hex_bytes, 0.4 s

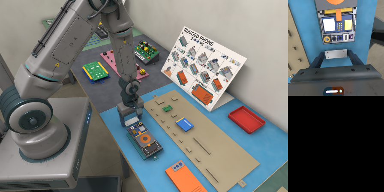R -60 708 599, 0 100 0, -85 0 -53, 80. Base. Camera 1523, 0 68 74, 100 0 0

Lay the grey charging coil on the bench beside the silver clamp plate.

807804733800800800451800800800
